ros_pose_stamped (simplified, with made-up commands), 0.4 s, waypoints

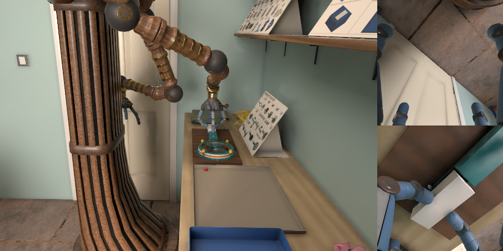R 477 308 51, 0 -8 -100, -100 -1 0, 38, tips 0 -28 163, 136 0 166, 1 30 163, -136 0 165. L -117 519 0, 0 0 -100, 0 -100 0, 195, tips 0 110 179, 110 0 179, 0 -110 179, -110 0 179. Base. Camera 337 -1375 611, 0 95 -31, 100 1 2
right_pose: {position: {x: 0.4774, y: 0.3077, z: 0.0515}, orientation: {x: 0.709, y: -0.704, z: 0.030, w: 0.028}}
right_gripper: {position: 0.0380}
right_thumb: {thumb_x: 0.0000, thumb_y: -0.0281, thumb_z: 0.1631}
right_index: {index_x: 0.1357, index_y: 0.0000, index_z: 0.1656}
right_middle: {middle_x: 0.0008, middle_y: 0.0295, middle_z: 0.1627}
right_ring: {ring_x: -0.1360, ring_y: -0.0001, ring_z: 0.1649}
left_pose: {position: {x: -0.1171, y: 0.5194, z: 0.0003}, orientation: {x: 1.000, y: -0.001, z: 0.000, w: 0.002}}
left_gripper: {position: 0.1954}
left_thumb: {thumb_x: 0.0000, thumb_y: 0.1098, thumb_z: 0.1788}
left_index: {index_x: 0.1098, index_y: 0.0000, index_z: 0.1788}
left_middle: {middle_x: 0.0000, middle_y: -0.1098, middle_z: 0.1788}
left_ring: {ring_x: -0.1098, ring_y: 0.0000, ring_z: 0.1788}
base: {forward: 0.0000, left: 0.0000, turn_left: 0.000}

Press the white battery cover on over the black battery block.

right_pose: {position: {x: 0.4778, y: 0.3076, z: 0.0432}, orientation: {x: 0.709, y: -0.704, z: 0.030, w: 0.028}}
right_gripper: {position: 0.0230}
right_thumb: {thumb_x: 0.0000, thumb_y: -0.0264, thumb_z: 0.1617}
right_index: {index_x: 0.1361, index_y: 0.0000, index_z: 0.1653}
right_middle: {middle_x: 0.0007, middle_y: 0.0266, middle_z: 0.1613}
right_ring: {ring_x: -0.1361, ring_y: 0.0000, ring_z: 0.1648}
left_pose: {position: {x: -0.1172, y: 0.5193, z: 0.0002}, orientation: {x: 1.000, y: -0.001, z: 0.000, w: 0.001}}
base: {forward: 0.0000, left: 0.0001, turn_left: 0.000}
